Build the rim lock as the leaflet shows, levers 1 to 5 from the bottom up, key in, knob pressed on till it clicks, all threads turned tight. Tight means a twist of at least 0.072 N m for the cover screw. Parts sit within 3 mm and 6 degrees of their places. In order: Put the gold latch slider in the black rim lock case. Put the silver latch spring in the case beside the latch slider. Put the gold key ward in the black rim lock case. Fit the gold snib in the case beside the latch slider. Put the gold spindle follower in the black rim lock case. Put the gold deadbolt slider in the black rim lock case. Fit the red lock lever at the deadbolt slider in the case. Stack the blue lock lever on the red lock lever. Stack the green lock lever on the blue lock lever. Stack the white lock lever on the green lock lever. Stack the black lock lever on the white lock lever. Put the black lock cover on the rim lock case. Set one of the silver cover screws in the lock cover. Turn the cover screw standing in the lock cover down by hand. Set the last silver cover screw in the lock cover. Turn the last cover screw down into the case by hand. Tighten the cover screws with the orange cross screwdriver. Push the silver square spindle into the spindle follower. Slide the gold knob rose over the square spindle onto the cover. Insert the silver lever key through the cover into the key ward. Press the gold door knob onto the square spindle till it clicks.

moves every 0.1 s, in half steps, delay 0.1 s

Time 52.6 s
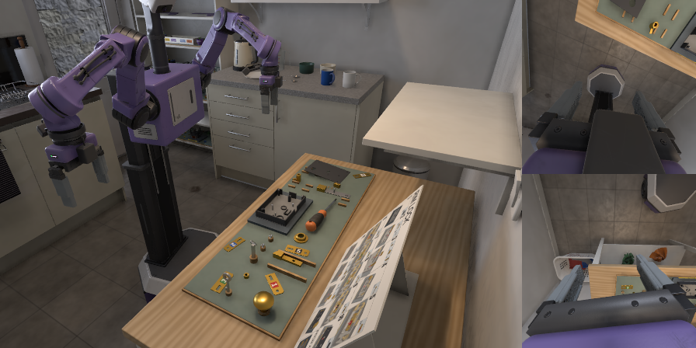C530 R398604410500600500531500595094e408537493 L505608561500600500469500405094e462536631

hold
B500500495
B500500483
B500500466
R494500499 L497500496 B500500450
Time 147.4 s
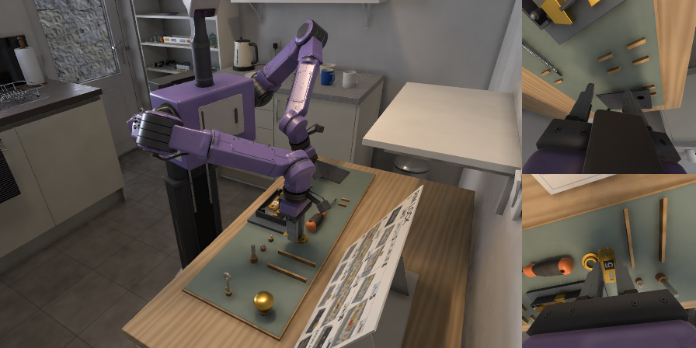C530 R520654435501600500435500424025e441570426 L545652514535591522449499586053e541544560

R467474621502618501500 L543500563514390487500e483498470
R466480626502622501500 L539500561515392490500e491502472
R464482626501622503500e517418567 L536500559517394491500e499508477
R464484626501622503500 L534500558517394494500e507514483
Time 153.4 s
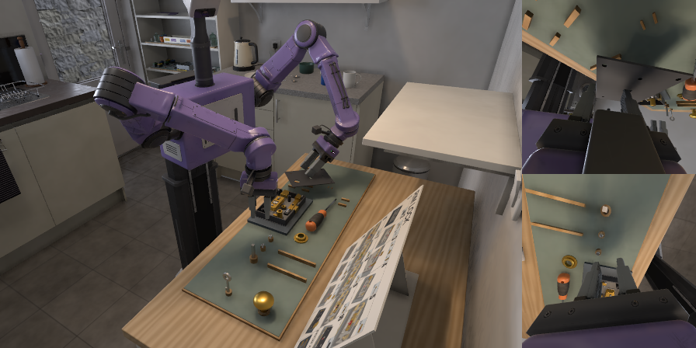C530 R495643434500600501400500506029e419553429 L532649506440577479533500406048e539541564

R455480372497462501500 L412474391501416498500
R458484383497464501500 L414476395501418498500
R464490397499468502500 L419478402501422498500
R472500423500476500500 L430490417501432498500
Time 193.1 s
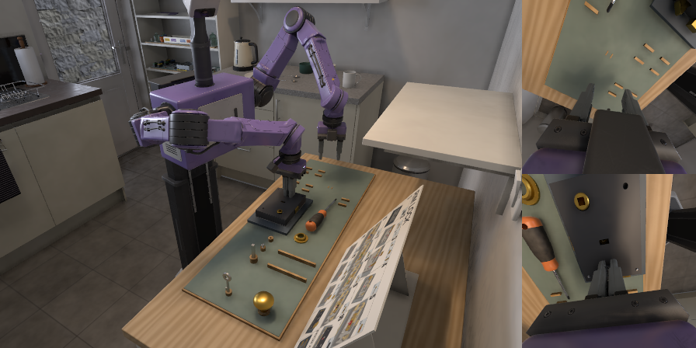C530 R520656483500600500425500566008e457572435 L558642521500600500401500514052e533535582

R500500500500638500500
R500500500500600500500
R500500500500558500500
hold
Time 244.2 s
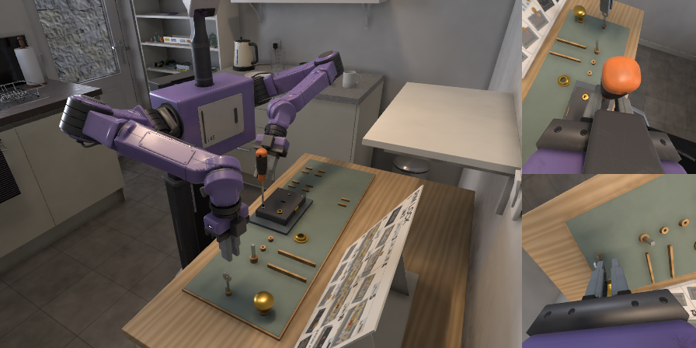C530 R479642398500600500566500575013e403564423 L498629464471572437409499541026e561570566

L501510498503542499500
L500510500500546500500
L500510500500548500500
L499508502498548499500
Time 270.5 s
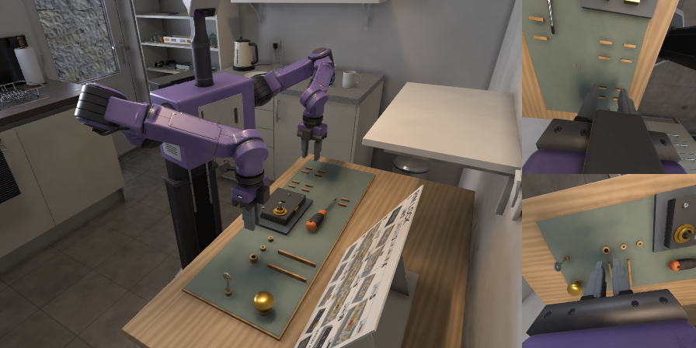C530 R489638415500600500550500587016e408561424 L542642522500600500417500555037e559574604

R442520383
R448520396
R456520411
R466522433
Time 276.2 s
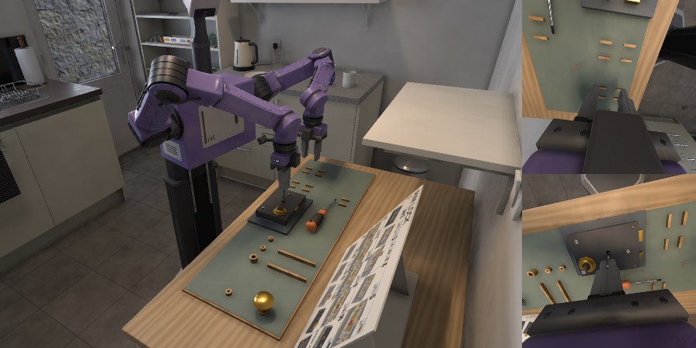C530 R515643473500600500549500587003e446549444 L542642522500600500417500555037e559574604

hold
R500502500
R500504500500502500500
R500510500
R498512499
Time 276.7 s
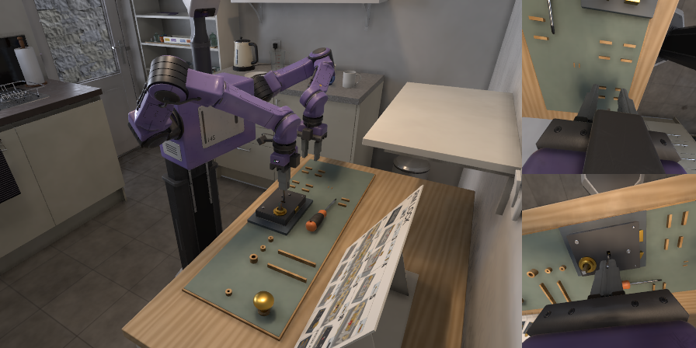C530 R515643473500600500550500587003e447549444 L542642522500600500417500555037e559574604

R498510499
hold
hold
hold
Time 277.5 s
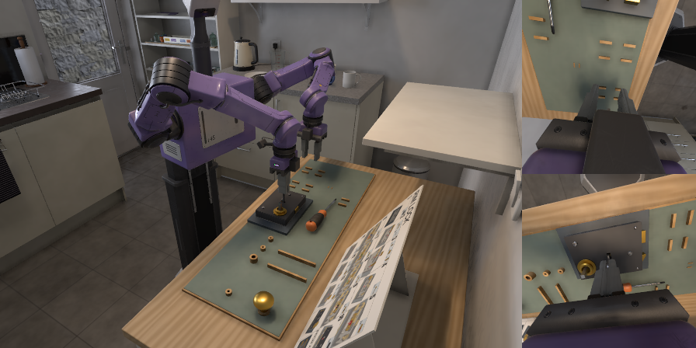C530 R515647473500600500550500586003e448550444 L542642522500600500417500555037e559574604

R500522500
hold
hold
hold
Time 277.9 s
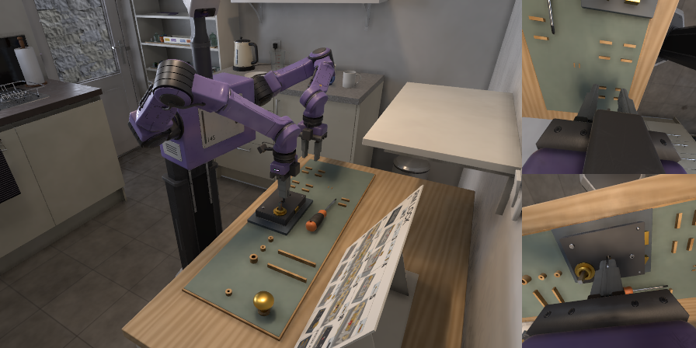C530 R515650473500600500550500586003e449551444 L542642522500600500417500555037e559574604

hold
R499500502500500500511
hold
hold
R500500500
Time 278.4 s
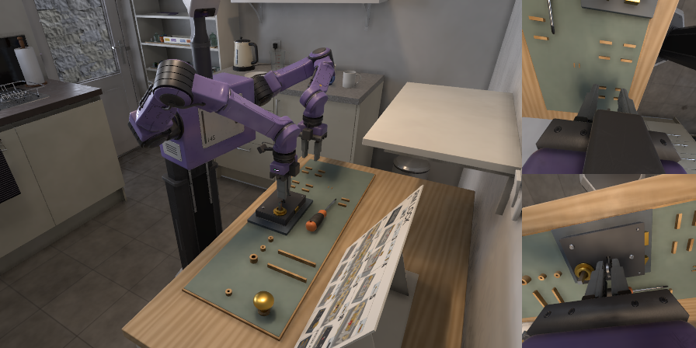C530 R515650473500600500550500586014e449551444 L542642522500600500417500555037e559574604

R500488500e495502493
R500468500
R499442486
R494422462
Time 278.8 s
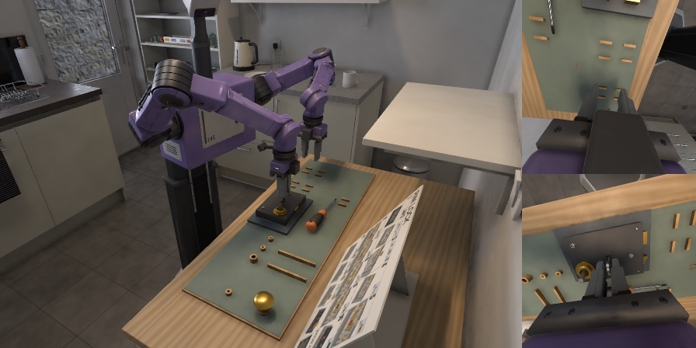C530 R515647473500600500550500587014e448550444 L542642522500600500417500555037e559573603

R489426430500500500540
R481454398502500501540e438504459
R477486373502500501535e441522446
R474506357e444534444
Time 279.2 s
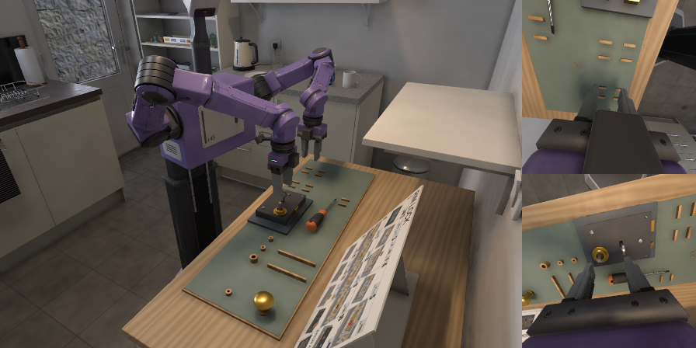C530 R513637459500600500550500587060e438549438 L542642523500600500417500555037e559574604

R474516350e450538447
R473520352e454540451
R475520353e458540456
R473520352e464542462
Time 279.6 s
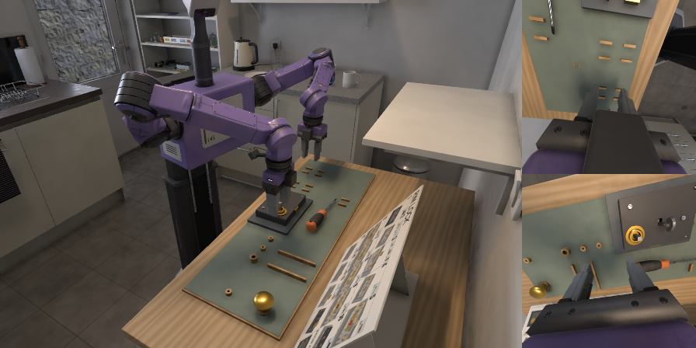C530 R509640436500600501550499587060e430556430 L542642522500600500417500555037e559574604

R474518350e468542466
R474520350e476544468
R475518353e483542472
R475520353e491544475
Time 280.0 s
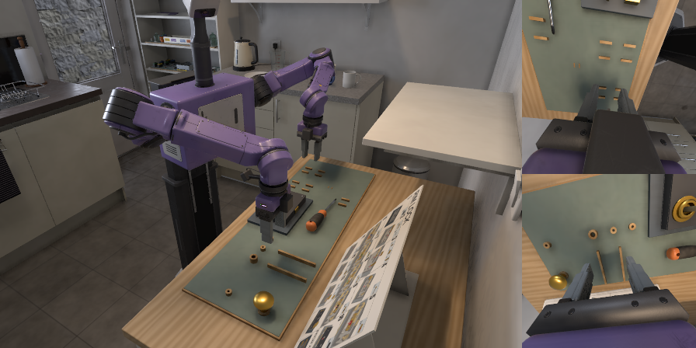C530 R505643412500600501550499587060e426563425 L542642522500600500417500555037e559574604

R475520353e498544478
R475520356e508546482
R477518366e515546485
R480518384
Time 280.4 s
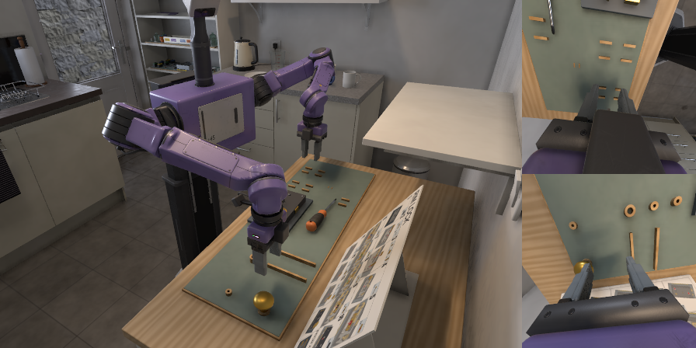C530 R501646389500600501550499587060e426570421 L542642522500600500417500555037e559574604

R484520413
R491524447
R497520473
R501514489
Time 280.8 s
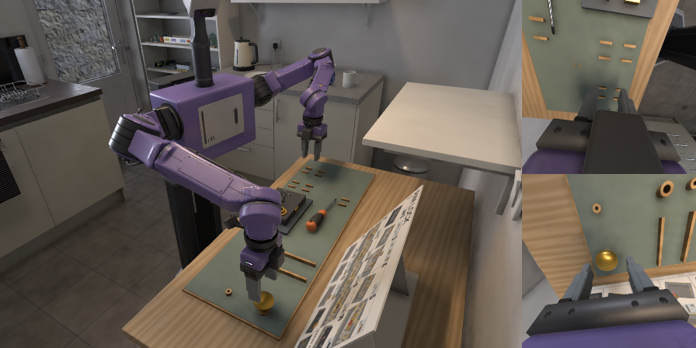C530 R499650378500600501550499587060e429575420 L542642522500600500417500555037e559574604

hold
R501502498
hold
hold
R500512500
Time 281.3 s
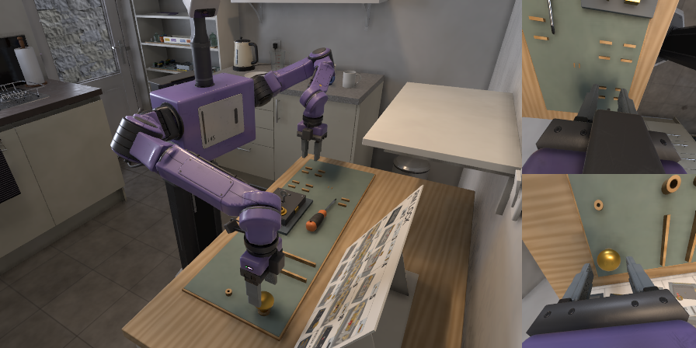C530 R499651377500600500550500587060e429575420 L542642522500600500417500555037e559574604

R500526500
R500540500
R501544498
R501542498500498500500
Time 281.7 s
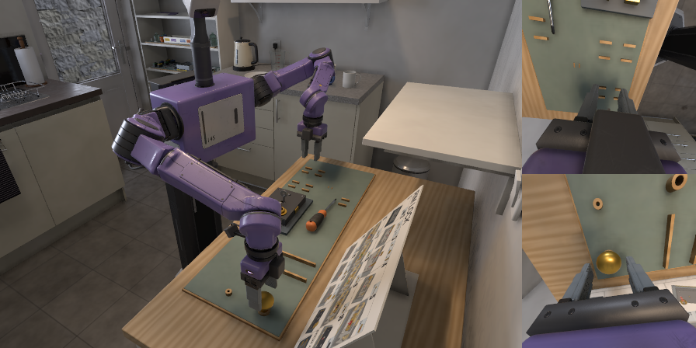C530 R499656377500600500550500587060e430577420 L542642522500600500417500555037e559574604

R501532498
R500520500
hold
R500504500
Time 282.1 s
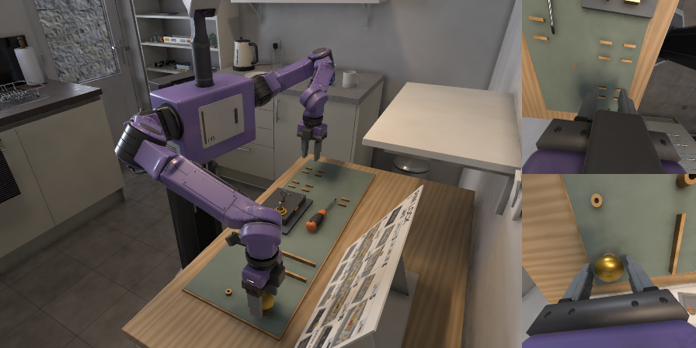C530 R499660377500600500550500587060e431579420 L542642522500600500417500555037e559574604

hold
R500500500500500500460
R500500500500500500460
R500500500500500500460
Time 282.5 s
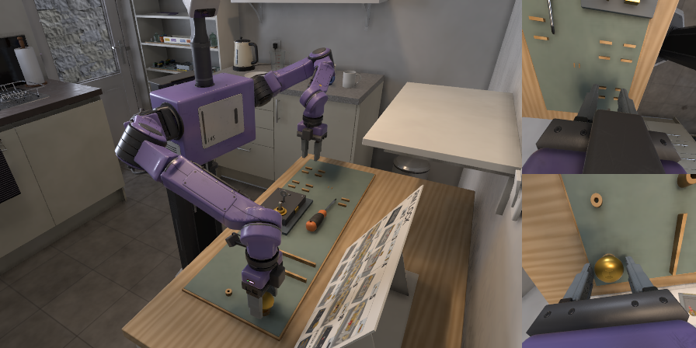C530 R499660377500600500549500587047e431579420 L542642522500600500417500555037e559574604

R500500500500500500490
R500500500500500500490
R500500500500500500490
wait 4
R499480502
R500458509
R505440540e477464503
R512436578e471452507
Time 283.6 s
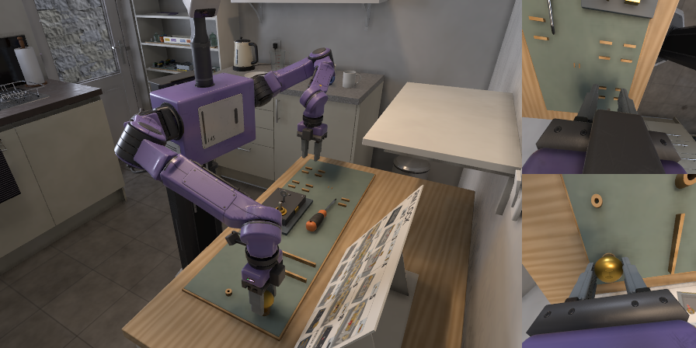C530 R499657378500600500549500587047e430576420 L542642522500600500417500555037e559574604

R515444612e471446511
R519454630e475444516
R520462640e485446519
R521466642e493448521
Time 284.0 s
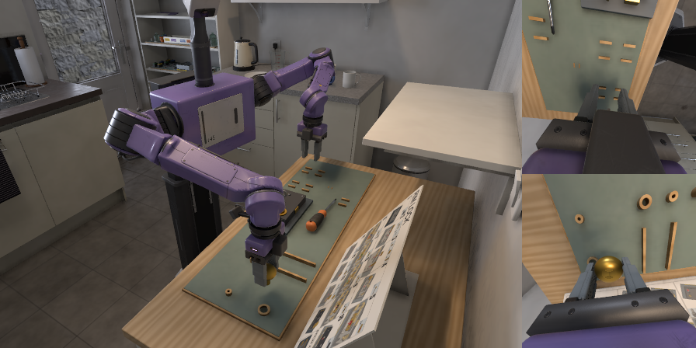C530 R502648394500600500549500587047e426568422 L542642522500600500417500555037e559574603

R520466644e502450524
R519468646e508452527
R519468646e515452531
R519468646e522454535
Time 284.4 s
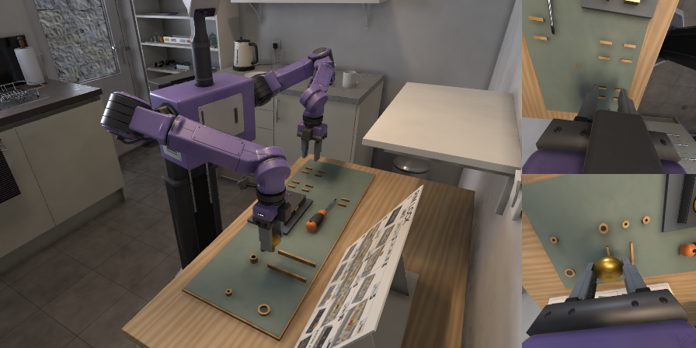C530 R505643417500600500549500587047e426560426 L542642522500600500417500555037e559573603

R520468644e527454538
R520468644e532456541
R521468642e537458544
R518474636e539462545
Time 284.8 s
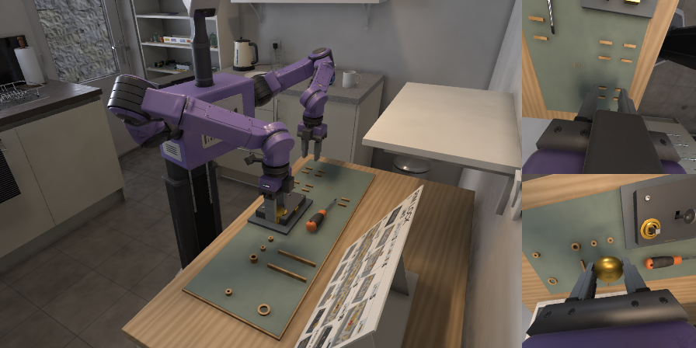C530 R508638439500600500550500587047e431553433 L542642522500600500417500555037e559573603

R516490614e539474538
R512508589e536486529
R507522557e530498517
R504528530e519504506
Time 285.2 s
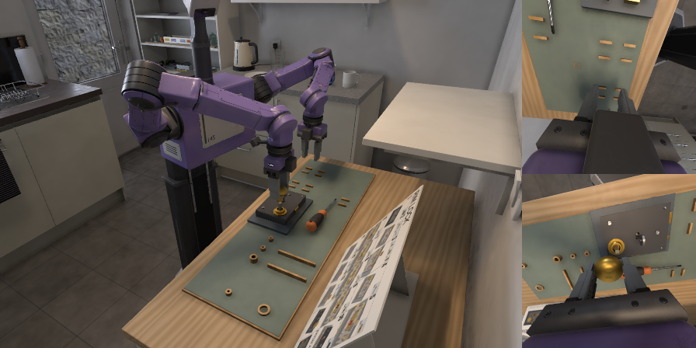C530 R511637457500600500549500587047e436549438 L542642523500600500417500555037e559574603

Re512506500
R499512502
hold
hold
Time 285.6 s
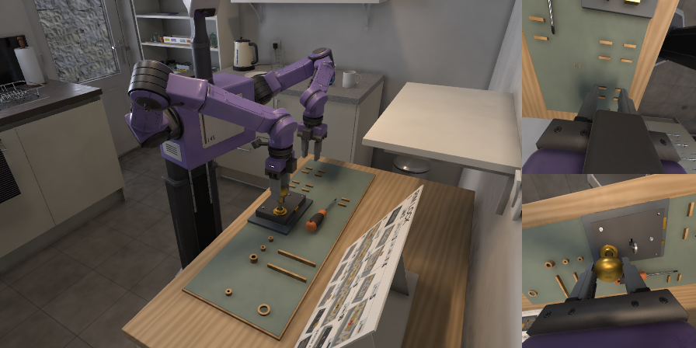C530 R511640459500600500550500587047e438550438 L542642522500600500417500555037e559573603

R500500500
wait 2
R500500500
R500504500
R501508498
R501512498
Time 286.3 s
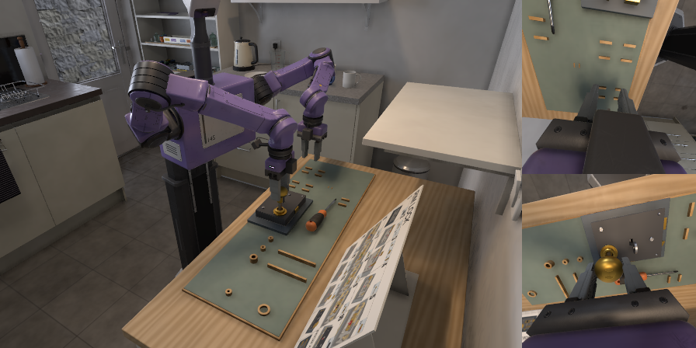C530 R511640459500600500549500587047e438550438 L542642522500600500417500555037e559574604

hold
hold
hold
R499500502
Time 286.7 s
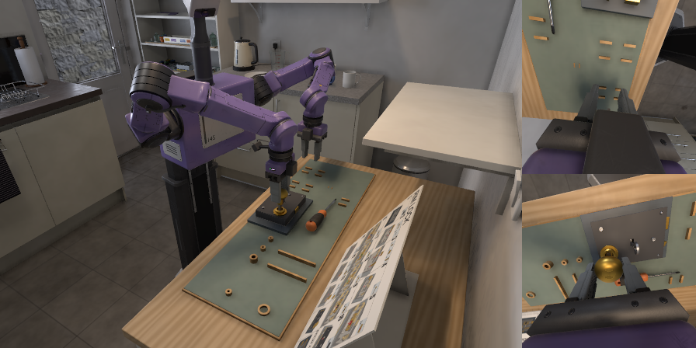C530 R511642459500600500549500587047e439551437 L542642522500600500417500555037e559573604

hold
hold
R500510500
R500522500
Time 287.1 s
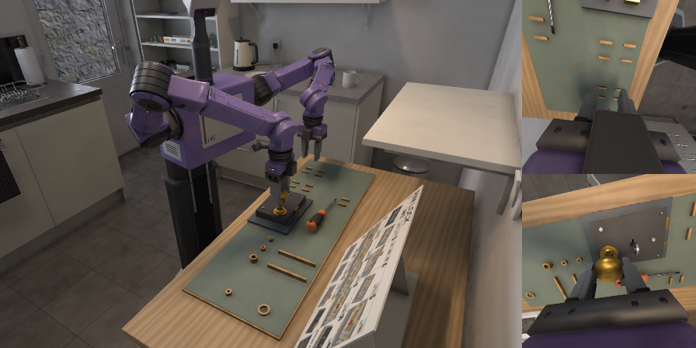C530 R511642459500600500549500587047e439551438 L542642522500600500417500555037e559573603

R500530500
R500528500
R500520500
hold
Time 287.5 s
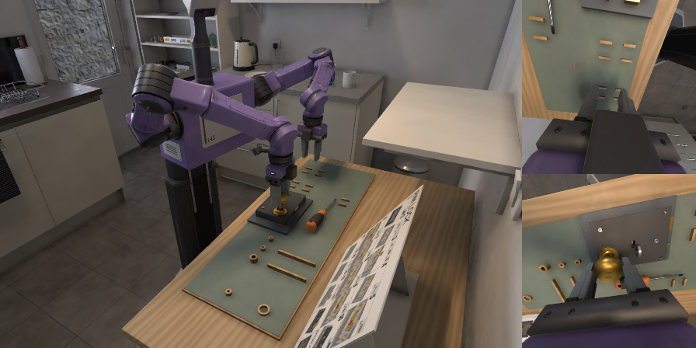C530 R511646459500600500549500587047e441552437 L542642522500600500417500555037e559573604

hold
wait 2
R500508500
R500514500
R500520500
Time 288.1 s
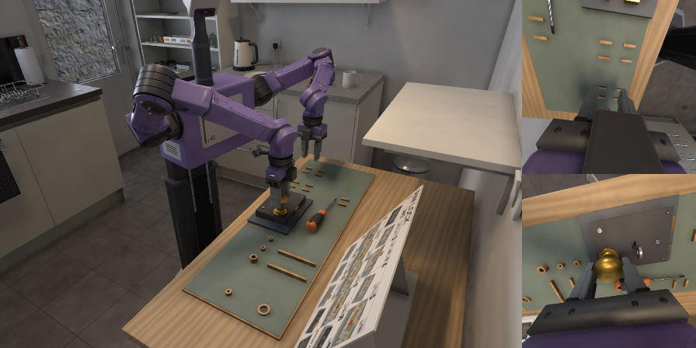C530 R511647459500600500549500587047e441552437 L542642522500600500417500555037e559573603

R498524499
R498526499
hold
hold
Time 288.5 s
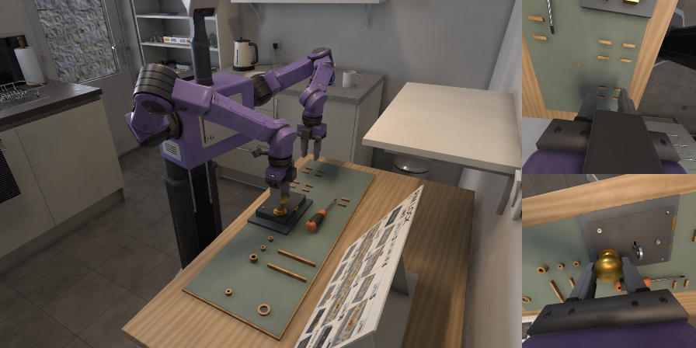C530 R511647459501600500549500587047e441552438 L541642523500600500417500555037e559573603

R500522500
R499514497
R499506497e500506496
R499498497e497504496
R498492499e497500498
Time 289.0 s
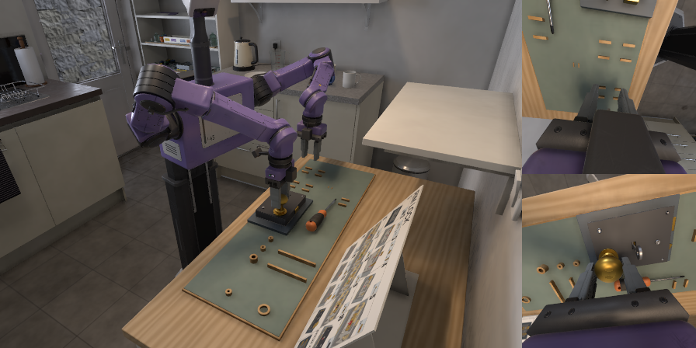C530 R511647459500600500549500587047e441552437 L541642523500600500417500555037e559574604

Re497498501
hold
R500500500
R500506500
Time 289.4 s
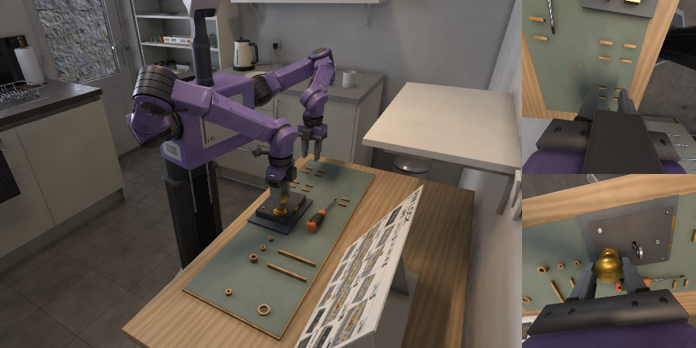C530 R511646459500600500549500587047e440552437 L542642522500600500417500555037e559574604

hold
hold
R500502500
hold
hold
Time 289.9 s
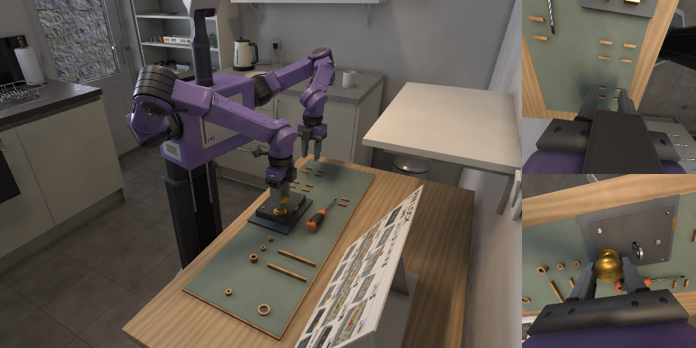C530 R511647459500600500549500587047e441552437 L542642522500600500417500555037e559574604

R500502500500500500511
hold
hold
hold
R500490500
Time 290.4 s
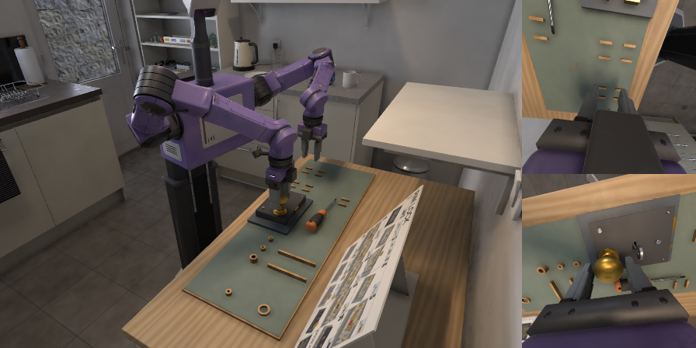C530 R511647459500600500549500587058e441552437 L542642522500600500417500555037e559574604

R500472500
R495448488
R488424468e456480493
R478416442e439484486
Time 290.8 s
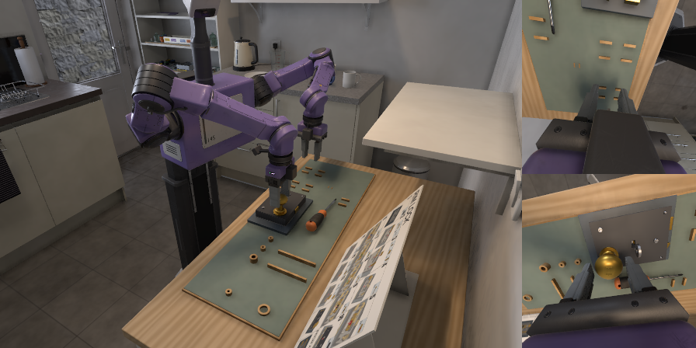C530 R511642458500600500549500587058e437550437 L542642522500600500417500555037e559574604

R470422419e432492478
R466438410e435500477
R467452415e443504479
R473464430e458506486
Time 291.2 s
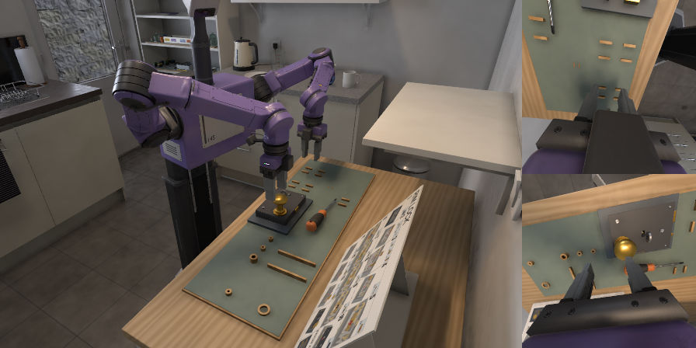C530 R507630446501600500549499587058e426549434 L542642522500600500417500555037e559574604

R480474450e471504491
R488484468e482502495
R494492483e492500498
Re498500499
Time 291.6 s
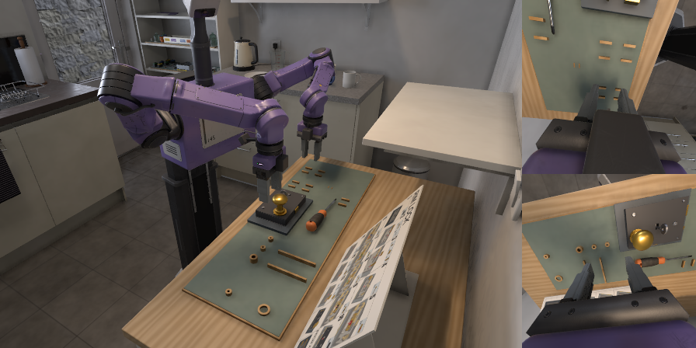C530 R504626438500600501549499587058e422550433 L542642522500600500417500555037e559574604

hold
hold
hold
hold
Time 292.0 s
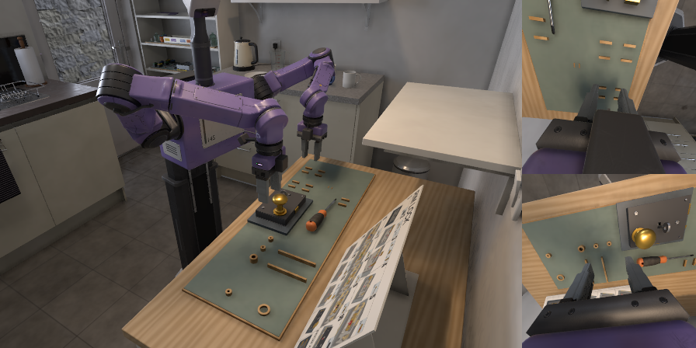C530 R503626438500600500549500587058e422550432 L542642522500600500417500555037e559573604

hold
hold
hold
hold
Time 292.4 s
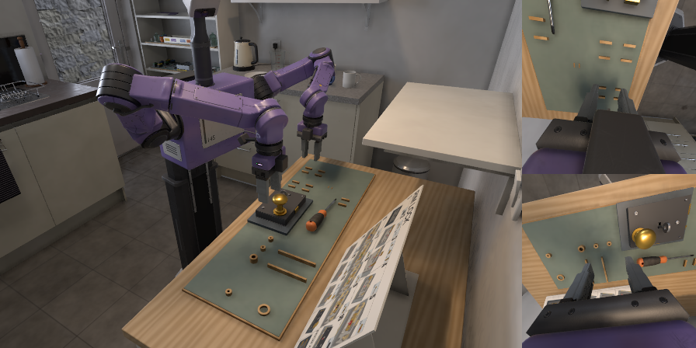C530 R503626438500600500549500587058e422550432 L542642522500600500417500555037e559573603

hold
hold
hold
hold
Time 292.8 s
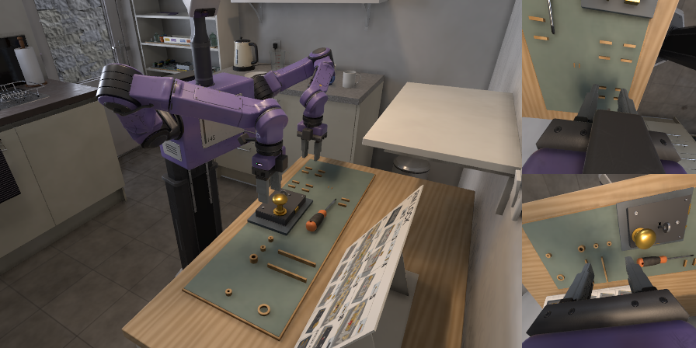C530 R503626438500600500549500587058e422550432 L542642522500600500417500555037e559573603

done
